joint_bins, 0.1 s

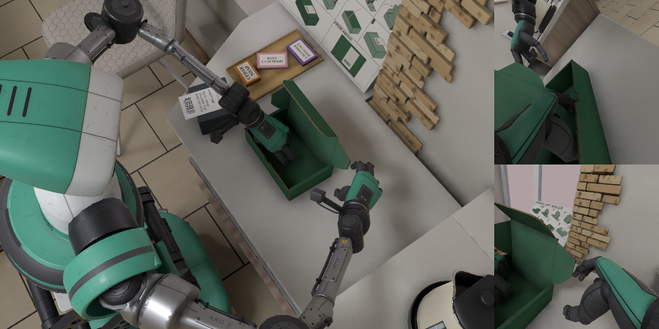R joints 108 57 -124 95 -20 8 139, 598 -163 834, 9 52 -85, 91 31 28, 56, tips 15 11 124, 24 82 125, 6 82 125, -10 40 66, -21 39 60. L joints 87 42 -104 102 62 -31 -1, 509 36 738, 21 5 -98, -34 94 -2, 70, tips 15 -5 124, 23 -89 125, 6 -89 125, -10 -40 66, -21 -39 59. Torso joints 197. Base. Camera 186 -527 2041, 16 39 -90, 88 -48 -5

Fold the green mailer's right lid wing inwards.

130 128 127 130 128 127 128 149 128 128 128 128 128 128 128 128 128 128 128 128 128 128 128 128 128 128 128 128 128 128 146 128 128 128 128 128 128 128 128 128 128 128 128 128 128 128 128 128 128 128
